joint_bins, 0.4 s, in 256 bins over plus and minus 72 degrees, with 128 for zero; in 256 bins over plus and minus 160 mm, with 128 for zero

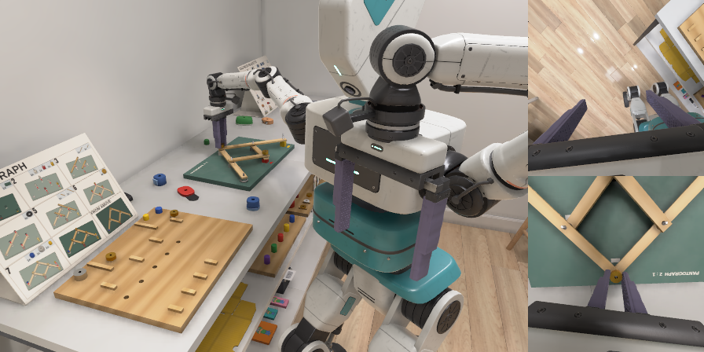R joints 62 114 -94 39 -59 81 172, 1 -827 846, 0 0 -100, 94 34 0, 25. L joints -9 138 37 105 -38 94 -143, 349 268 1107, 0 0 -100, 0 -100 0, 128. Torso joints 271. Base. Camera 749 570 1442, -51 -74 -43, -82 57 -2

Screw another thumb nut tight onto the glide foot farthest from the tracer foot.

129 128 128 128 127 128 118 79 128 128 128 128 128 128 128 255 128 128 128 128
